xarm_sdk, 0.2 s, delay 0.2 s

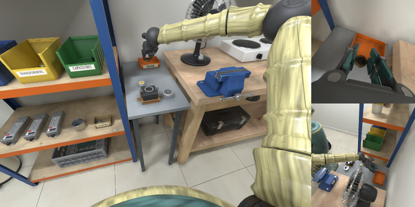R 979 -165 108, 73 5 -68, 7 -100 1, 33. Base. Camera 131 -20 450, 72 -17 -67, -23 -97 0
arm.set_servo_cartesian([978.7, -164.6, 107.9, 179.5, -47.4, 4.5])
arm.set_gripper_position(254)
base.move(0.0, 0.0, 0.0)

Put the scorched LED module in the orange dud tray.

arm.set_servo_cartesian([1059.8, -178.8, 100.1, 179.6, -47.9, 2.9])
arm.set_gripper_position(2)
base.move(0.1, 0.0, 0.0)
